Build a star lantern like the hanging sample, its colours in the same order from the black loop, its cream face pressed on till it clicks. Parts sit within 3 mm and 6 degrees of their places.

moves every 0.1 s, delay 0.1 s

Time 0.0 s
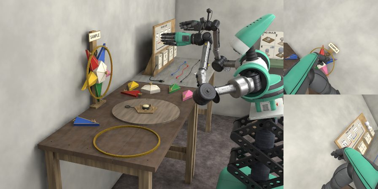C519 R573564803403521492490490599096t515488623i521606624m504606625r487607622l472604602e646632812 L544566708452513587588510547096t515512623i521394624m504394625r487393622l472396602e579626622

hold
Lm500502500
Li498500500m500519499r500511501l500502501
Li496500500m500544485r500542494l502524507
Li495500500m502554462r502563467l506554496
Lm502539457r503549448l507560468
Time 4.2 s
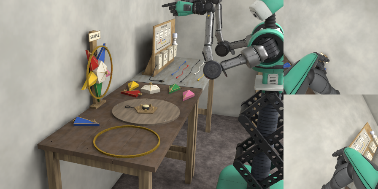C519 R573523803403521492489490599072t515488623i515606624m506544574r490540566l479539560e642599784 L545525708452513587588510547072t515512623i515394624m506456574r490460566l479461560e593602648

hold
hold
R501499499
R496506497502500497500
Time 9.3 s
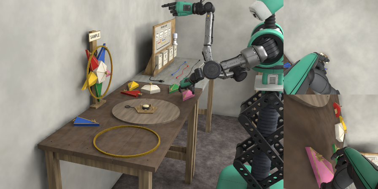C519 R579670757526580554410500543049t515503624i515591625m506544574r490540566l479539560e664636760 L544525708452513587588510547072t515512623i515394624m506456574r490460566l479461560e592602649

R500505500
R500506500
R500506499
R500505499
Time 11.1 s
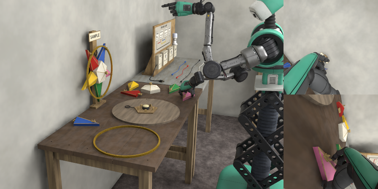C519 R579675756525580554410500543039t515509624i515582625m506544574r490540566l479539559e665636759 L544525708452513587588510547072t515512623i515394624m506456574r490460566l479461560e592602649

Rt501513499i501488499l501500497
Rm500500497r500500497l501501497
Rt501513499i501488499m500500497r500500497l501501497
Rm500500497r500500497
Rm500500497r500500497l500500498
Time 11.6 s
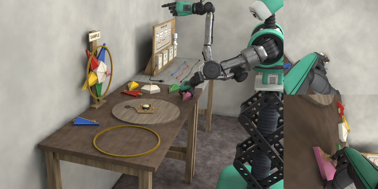C519 R579675756525580554410500543037t515511624i515581625m506544569r490540561l479540555e665636759 L544525708452513587588510547072t515512623i515394624m506456574r490460566l479461560e592602649

hold
Rm500500497r500501497l500500498
hold
R501501501m500500497l500501498
Rm500501498r499501499
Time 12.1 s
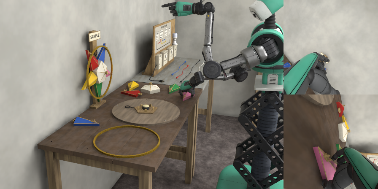C519 R579675756525580554410500543037t515511624i515581625m506544564r491541557l479541552e665636759 L544525708452513587588510547072t515512623i515394624m506456574r490460566l479461560e592602649

hold
hold
R500489500m500500499r500502499l500501500
R501477500
R500464500
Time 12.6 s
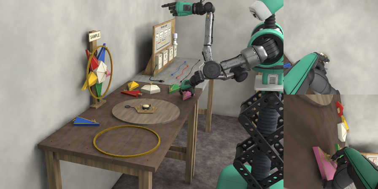C519 R579672756525580554410500543037t515511624i515581625m506545563r490543556l478542551e665636760 L544525708452513587588510547072t515512623i515394624m506456574r490460566l479461560e592602649

R500459500e491494506
R500464500e490493505
R500474500500501500500
R500486500
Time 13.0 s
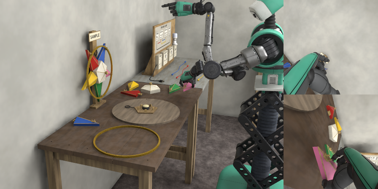C519 R579656757525580554410499543037t515511624i515581625m506545563r490543556l478542551e661634762 L544525708452513587588510547072t515512623i515394624m506456574r490460566l479461560e592602649

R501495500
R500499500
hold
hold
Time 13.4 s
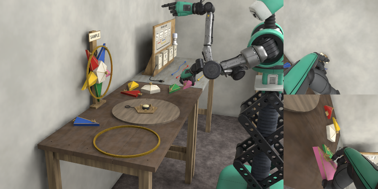C519 R579654757526580554410500543037t515511624i515581625m506545563r490543556l478542551e661634762 L544525708452513587588510547072t515512623i515394624m506456574r490460566l479461560e592602649

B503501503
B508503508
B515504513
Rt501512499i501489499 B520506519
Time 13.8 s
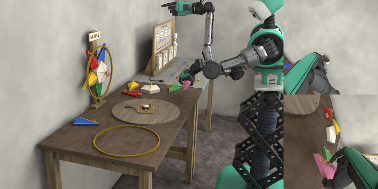C519 R576654755524580554409499542025t515519624i516573625m506545563r490543556l478542551e658634761 L543524706451513586587511548072t515512623i515394624m506456574r490460566l479461560e591602648

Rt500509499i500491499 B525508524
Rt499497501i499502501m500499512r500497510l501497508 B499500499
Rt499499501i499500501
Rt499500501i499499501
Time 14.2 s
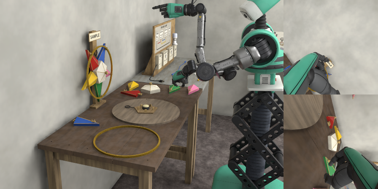C519 R569657753526580555409501541017t515524624i515568625m506543572r490540564l479539557e653634761 L533528704450514585586509549072t515512623i515394624m506456574r490460566l479461560e588603646

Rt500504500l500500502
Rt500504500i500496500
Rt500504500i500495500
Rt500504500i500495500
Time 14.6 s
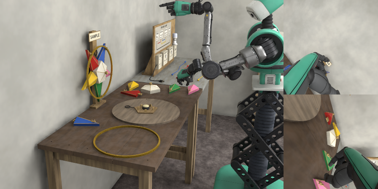C519 R572655753523580555408500540011t515528624i515564625m506544574r490540566l479539559e653634761 L539525703449513585586510550072t515512623i515394624m506456574r490460566l479461560e589602646

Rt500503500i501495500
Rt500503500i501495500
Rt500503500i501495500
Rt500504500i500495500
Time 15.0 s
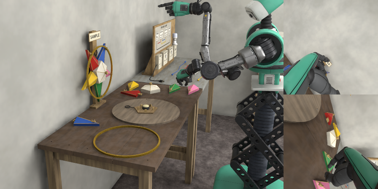C519 R572654753523580555408499540003t515532624i516557626m506544574r490540566l479539559e653634761 L539524703449513585586511550072t515512623i515394624m506456574r490460566l479461560e589602646

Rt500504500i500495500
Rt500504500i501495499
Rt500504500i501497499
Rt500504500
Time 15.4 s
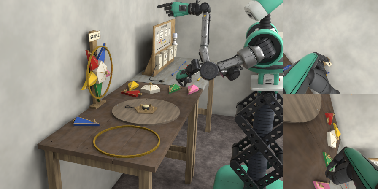C519 R571655753524580555408500540000t515537624i517551625m506544574r490540566l479539559e653634761 L538525703449513585586510550072t515512623i515394624m506456574r490460566l479461560e588602646

Rt499500500i499502501
R503500506t499494500i498510500
R508500514t500488500i498515500
R515500524t500484500i499519499
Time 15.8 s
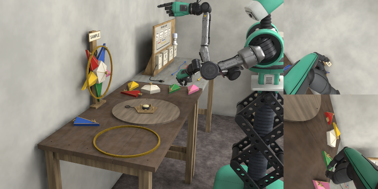C519 R572654755523580555408500540000t515535624i516557626m506544574r490540566l479539559e653634762 L538525703449513585586510550072t515512623i515394624m506456574r490460566l479461560e588602646

R520499533t500483500i499519500
R525499541499501500500t500482500i500518500
R528500546t500482500i500517500
R528502546t500485500i500514500
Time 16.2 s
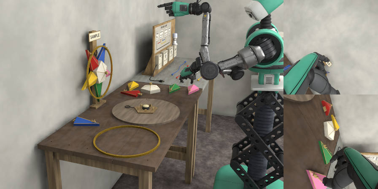C519 R581654770524581554409500540034t515513625i515581626m506544575r490540566l479539559e663636771 L538525703449513585586510550072t515512623i515394624m506456574r490460566l479461560e588602646

R526504543i500509500e534497530
R520512534e529497524
R514521523
R507524512
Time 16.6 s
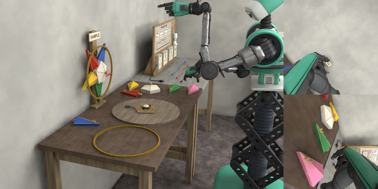C519 R592659786524581554409500540052t515501624i515593626m506544575r490540566l479539559e677636783 L538525703449513585586510550072t515512623i515394624m506456574r490460566l479461560e588602646

R502520504
R500513500
hold
R500501500
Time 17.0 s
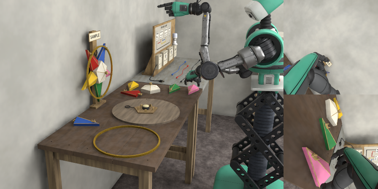C519 R593666788524581554409500541052t515501624i515593626m506544575r490540566l479539559e682637784 L538525703449513585586510550072t515512623i515394624m506456574r490460566l479461560e588602646

hold
Rt500501500
R500501500t500502500i500498500
R500503500t501500500i500501500
R501504500t500502500i500499500
R501504501t500507500i500494500m500500498r500500499l500500499
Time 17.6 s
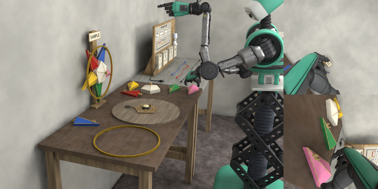C519 R593667788524581554409500541051t515502624i515592626m506544575r490540566l479539559e682637784 L538525703449513585586510550072t515512623i515394624m506456574r490460566l479461560e588602646

R500505501t499500500i500501500m500500499
R500505500t500498500i500501500m500500501r500500501l500500501
R500505500t500497500i500501500m500500501r500500501
R500504500
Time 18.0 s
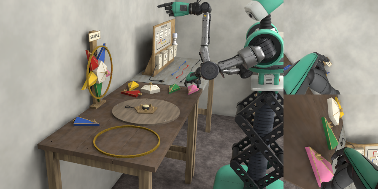C519 R593669788524581554409500541049t515503625i515592626m506544574r490540566l478539559e683637784 L538525703449513585586510550072t515512623i515394624m506456574r490460566l479461560e588602646

R500505500500501500500
R500505500
R500505500
R500505500
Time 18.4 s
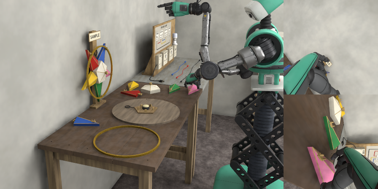C519 R593671788525581553409500542049t515503625i515591626m506544574r490540566l478539560e683637783 L538525703449513585586510550072t515512623i515394624m506456574r490460566l479461560e588602646

R500505500
R500504500
R501504499
R501505499
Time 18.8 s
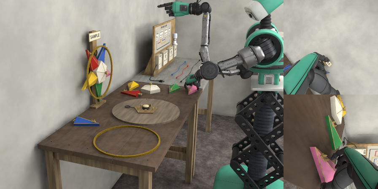C519 R593673788525581553409500542049t515503625i515591626m506544574r490540566l478539560e683637783 L538525703449513585586510550072t515512623i515394624m506456574r490460566l479461560e588602646

R500504500
hold
hold
hold
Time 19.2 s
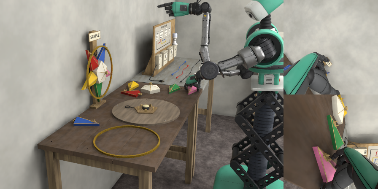C519 R593675788525581553409500542049t515503625i515591626m506544574r490540566l478539560e683638782 L538525703449513585586510550072t515512623i515394624m506456574r490460566l479461560e588602646

Rt500504500i500496500
hold
Rt500504500i500496500
Rt500504500i500496500
Rt500504500i500496500
Ri500496500
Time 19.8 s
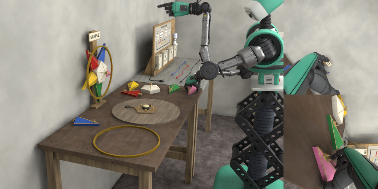C519 R593675788525581553409500542042t515508625i515585626m506544574r490540566l478539560e683638782 L538525703449513585586510550072t515512623i515394624m506456574r490460566l479461560e588602646

Rt500503500i500496500
Rt500501500i500499500l501500499
Rt500506500i500495500m500500498r500500498l501500498
Rt501510499i501490499m500500497r500500497l501500497
Rt501511499i501489499m500500497r500500497
Rt501512499i501488499m500500497r500500497l501500497
Rt501513499i501488499m500500497r500500497
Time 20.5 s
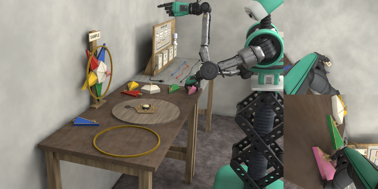C519 R593675788525581553409500542037t515511624i515581625m506544571r490540563l479539557e683638782 L538525703449513585586510550072t515512623i515394624m506456574r490460566l479461560e588602646

Rm500500497r500500497l500500498
R500499500t500512499m500500497r500500497l500500498
R500491500
R500479500m500500497r500501497l500501498
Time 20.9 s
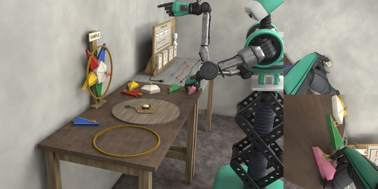C519 R593675788525581553409500542036t515512624i515581625m506544567r490540559l479539554e683638782 L538525703449513585586510550072t515512623i515394624m506456574r490460566l479461560e588602646

R500468500
R501460500m500500497l500501498
R500462499e490494507
R500470500t501512499m500501498r499501499l500501499
